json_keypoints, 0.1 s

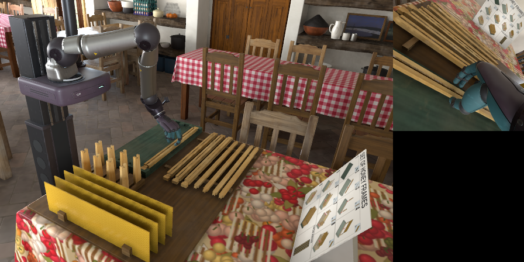R 402 276 819, 4 2 -100, 100 -2 4, 30, tips 15 25 124, 24 70 126, 6 70 125, -10 41 62, -21 39 57. Base. Camera 1083 -804 1526, -41 79 -45, 88 48 5
{"arm": {"points": [396.4, 273.3, 939.2, 376.5, 276.1, 818.2, 426.6, 275.0, 820.4], "thumb": [15.3, 24.9, 124.4], "index": [23.7, 70.0, 125.5], "middle": [6.2, 70.1, 125.5], "ring": [-10.0, 41.1, 62.3], "little": [-21.4, 38.9, 57.5]}, "base": [0.0, 0.0, 0.000]}

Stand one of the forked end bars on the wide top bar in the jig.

{"arm": {"points": [398.4, 256.8, 966.3, 377.5, 259.4, 845.3, 430.0, 258.2, 847.6], "thumb": [15.4, 23.1, 124.7], "index": [23.8, 70.6, 125.7], "middle": [6.2, 70.9, 125.7], "ring": [-10.0, 41.0, 64.2], "little": [-21.4, 39.5, 59.5]}, "base": [-0.1, 0.1, 0.000]}
